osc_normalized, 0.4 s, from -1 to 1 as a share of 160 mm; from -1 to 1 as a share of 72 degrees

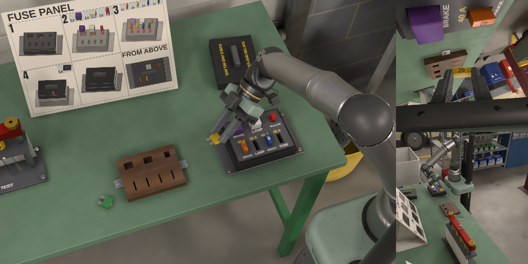R 353 382 922, -33 69 -65, -94 -21 26, 28. Camera -322 696 2161, 48 -18 -86, -32 -95 2

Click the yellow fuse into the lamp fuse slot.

[-0.097, -0.156, 0.072, -0.010, 0.383, -0.418, 0.68]
